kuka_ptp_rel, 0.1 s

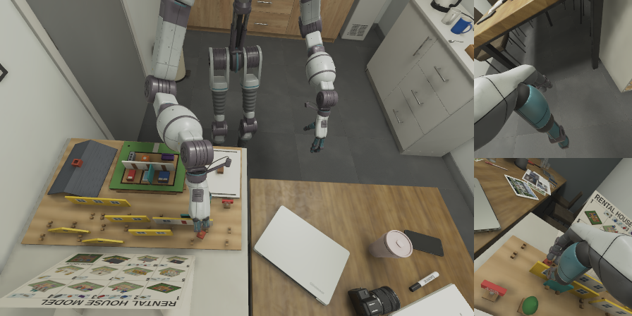R joints 26 22 -15 100 6 -73 30, 721 -272 853, 8 -2 -100, 97 -22 8, 18, tips 21 39 153, 34 77 155, 9 77 155. L joints -25 28 6 109 29 -46 6, 304 390 620, -14 -9 -99, -99 -3 15, 119, tips 22 14 152, 30 -130 154, 6 -130 154. Torso joints 556. Base. Camera 964 -267 1661, -49 17 -85, 20 98 8

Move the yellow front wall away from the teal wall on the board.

R: PTP_REL {A1 -0.17, A2 -0.10, A3 -0.05, A4 -0.44, A5 -0.16, A6 0.57, A7 0.03}
R: GRIP(17.5)
